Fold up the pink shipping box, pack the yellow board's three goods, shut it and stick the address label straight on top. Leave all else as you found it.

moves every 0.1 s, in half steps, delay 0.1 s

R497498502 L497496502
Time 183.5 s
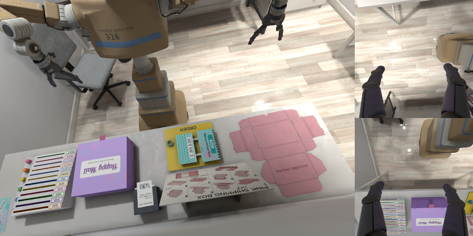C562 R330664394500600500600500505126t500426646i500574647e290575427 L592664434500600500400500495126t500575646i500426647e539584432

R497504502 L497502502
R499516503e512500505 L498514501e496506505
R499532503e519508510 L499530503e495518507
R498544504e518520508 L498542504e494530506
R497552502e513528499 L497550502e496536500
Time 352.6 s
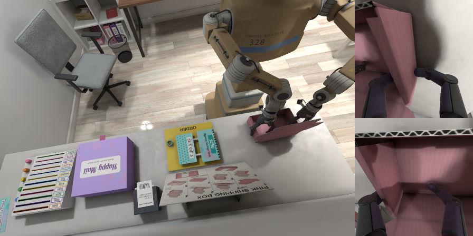C562 R585734334495596471599508509071t500450646i500538646e545642373 L631736340474593474595529509006t500508628i500485631e687645391

L491492501i500504497
Lt500492495
L491492501
hold
R500502507t500502500i500509501 L491492501499500498500
R496498505t500494502i500517502 L491492501500498493500t500493495i500504497
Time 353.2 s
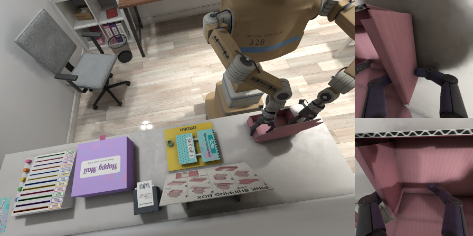C562 R585734334495596471599508510072t500450646i500538646e545642373 L631736340469591473594534507008t500508629i500484631e689645391

R494494506t500486501i500525501 L491494501502498487500
R494490506t500487500i500526500 L494494501503496485500t500494496
R494486506t500488499i500523498 L497494502502496487500i500504498
R496480505i500514498 L501494502501498490500t500494497i500506498
R499456505i500503499 L503496501500498493500t500495498
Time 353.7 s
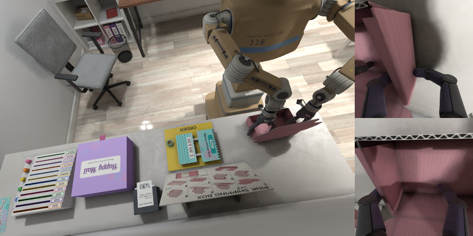C562 R584732335495596472599508510117t500433646i500567647e544640373 L630735340479594474596524510007t500506627i500483631e682643389

R499422510t500500499i500498500
R500402512t500502500e491426505
R501400513502502496500e500414512 Lt500495497i500507497
R503424521514514485500i500499500e479436507
R506460534531532466500e445484492
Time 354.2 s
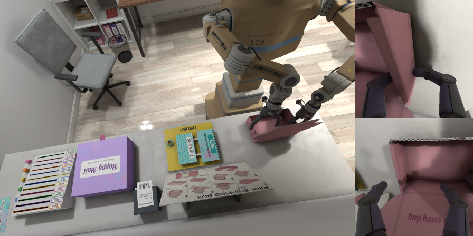C562 R585711337497596473599506508117t500433646i500567646e540623374 L630735340481595474597522511006t500505628i500483631e681643389

R505488541542542453500e414522483
R505496545548548447500
R505498548549548444500 L498496504
R507498549547548445500
R512502549549550444500
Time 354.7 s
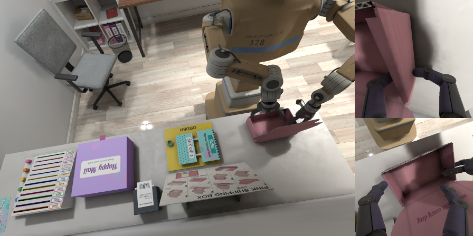C562 R588708349535594503588469465116t500433646i500566646e513634371 L630735340481595474597522511006t500505628i500483631e681643389

R519504549547548445500
R542510550549548444500 L501498502
R573518546547548445500
R596524546547550445500
R606526548546550444500
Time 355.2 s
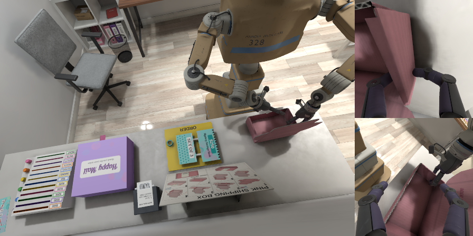C562 R601710361578562512543461419116t500433646i500566646e498662379 L630735340482595474597522511006t500505628i500483631e681643389

R605526546546550444500
R603526547546550444500
R598530545544548447500
R582532538537542456500e566608591
R558534529526530469500
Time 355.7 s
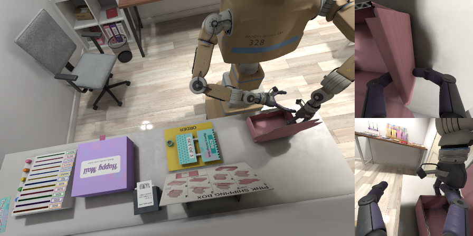C562 R628716371598518490492490401116t500433646i500566646e509696398 L630735340482595474597522511006t500505628i500483631e681643389

R527526515513516486500
R505520504 L499498503501500497500
R497516502 L498498501501500495500
R493516504 L498498501500498493500
R491520505500500500500 L499496503500498493500
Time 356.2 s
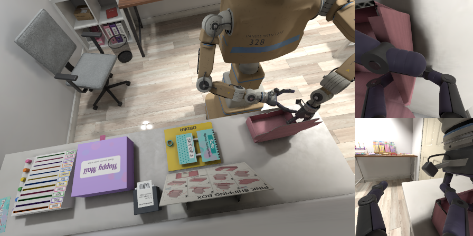C562 R633721373598508481481499402116t500433646i500566646e513701404 L630736340484596475597519511006t500505628i500483631e678643388

R491524505 L499496503500498493500
R489528504 L499498503500498493500
R487532505i500500501 L499498503501498495500
R487536505 L499498503501500495500
R487538505 Lt500496498
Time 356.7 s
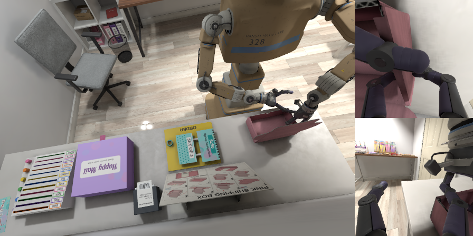C562 R633722373598507482482495402116t500433646i500566647e513701404 L630736340490596475598513513006t500504628i500482632e674642387

hold
R491522505i500499500 L498496501
R497502506 L498492501499500503500t500497498i500506497
R503482505
R506466503 L498492501499500503500i500507496
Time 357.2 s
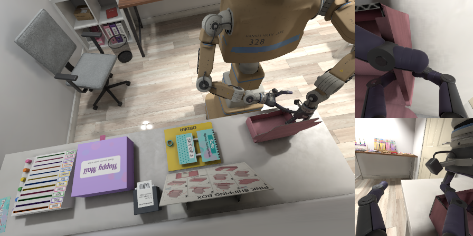C562 R633722373598509482482495402117t500434646i500567647e512701404 L630736340490597476598513513006t500504628i500482632e674642387

R506464503 Lt500497499i500507497
hold
hold
hold
Li500506497
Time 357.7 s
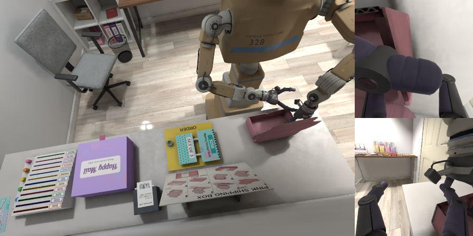C562 R634717374598509481481500402116t500434646i500566647e512701404 L630735340490596476598514513006t500504628i500482633e675642388

Lt500498499i500505497
hold
R503498501 L502498503
Li500506496
R501496502 L502498503
hold
Li500508496
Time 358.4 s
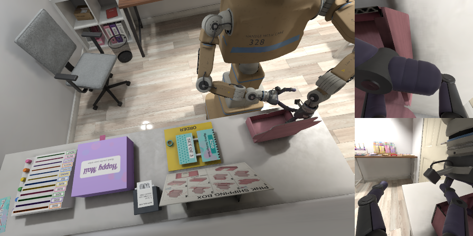C562 R634717373598509481481500402116t500434646i500566647e512701404 L630735340490596476598514513006t500504628i500482632e675642388

hold
Lt500506507i500501504
Lt500529520i500480515
Lt500549521i500461516
Lt500555510i500453509
Li500467501
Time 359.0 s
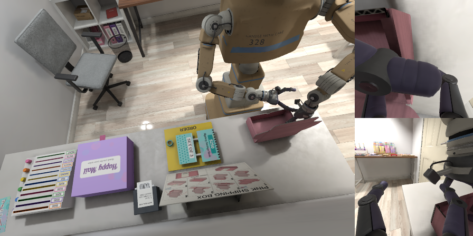C562 R634717374598509481481500402116t500434646i500566647e512700404 L629734340489596475598514513058t500529648i500455649e675641388

Lt500536498i500483498
Lt500533494i500490498
Lt500531492
Lt500525491
Rt500499500i500501500 Lt500515493
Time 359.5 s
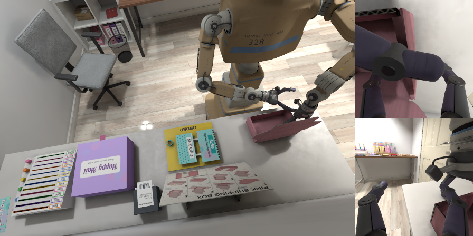C562 R634717373598509481481500402116t500434646i500566647e513701404 L630734340492597476599511513126t500577645i500426647e674641387

Rt500497500i500503500 Lt500508495
Rt500494500i500505500 Lt500503498
Rt500494500i500506500 Lt500498501
Rt500495500 Lt500494503
Rt500498500i500502500 Lt500492504
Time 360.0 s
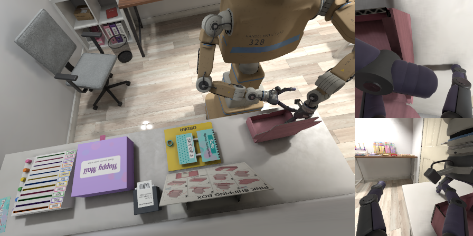C562 R634717373598509481481500402126t500427646i500573647e512701404 L630735340491597476598513513126t500588639i500426647e675642387

Lt500491505
Lt500490506
R498498501t500502500i500498500 Lt500486506i500503500
R463488496498486513500t500512500i500488500e464464461 L498482504t500477506i500512500
R413476490496466530500e422416425 L497454506t500478505e511468503
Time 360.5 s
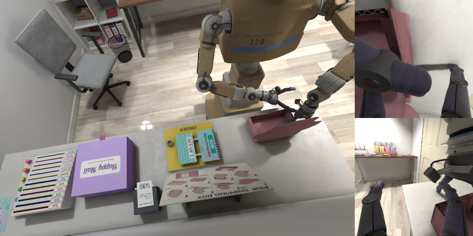C562 R632717373598512485485499401123t500430647i500569647e510698401 L631734341491597476598512513126t500576645i500431647e675641387

R379468482495454540500t500501500i500497501e411382413 L498434508t500486501i500510499
R373468483494452542500t500496499i500501499e428372423 L503426512499500505500t500494500i500511500
R376468486494450545500t500501499i500498499 L520430528498502513500t500496500i500511500
R377468483492450546500i500497499 L542434545494506522500t500496500i500512500
R380468476484450544500t500502500i500499500 L557438559492508530500t500495500i500511500
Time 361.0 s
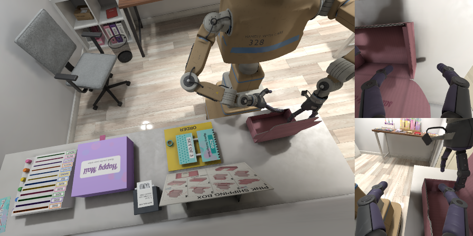C562 R599711370586547522527495404110t500435646i500562647e492668384 L634717346482595474597521511093t500559646i500449647e689630392

R384468467473450541500t500505501i500493501 L563440565491508533500t500493500i500512500
R393470458459452537500t500500501i500499500 L562440564493510532500t500491500i500512500
R396472451445452534500t500503501i500494501 L561442562494510533500t500491500i500512500
R397476449440450532500t500500499i500503499e509398492 L543458547494508526500t500491500i500512500
R396476447437450531500 L520480523t500492500i500512500
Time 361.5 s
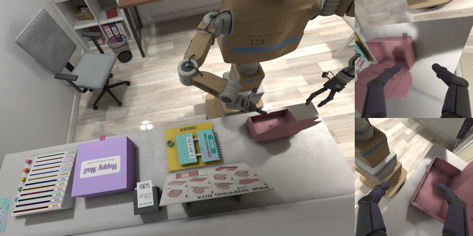C562 R571705359554580525567477430103t500439647i500558647e492641378 L648702361455584469588548501063t500546646i500467647e721631416

R395478445437450531500 L503494505t500492500i500505500
R396480447439452530500i500502500 Lt500489500i500506500
R400496447445458529500 Lt500488500
R407518447453468527500 Lt500488500
R408532444458474527500 Lt500498499i500505499
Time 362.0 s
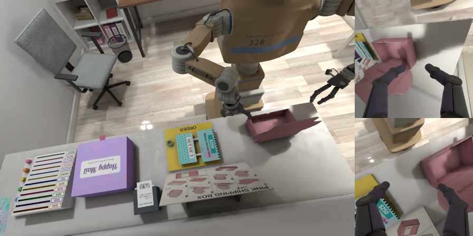C562 R544704343527596495593473475107t500438646i500562647e486629382 L649702361454583470587549501037t500529647i500476647e722632417

R410536443458476527500e472508516 Lt500499500i500501500
R411538445459476526500e470508520 Lt500497499i500503499
R408538444459474526500 Lt500492499i500507498
R406538445459474526500 Lt500499500i500499500
R410536443457476525500 Lt500499501
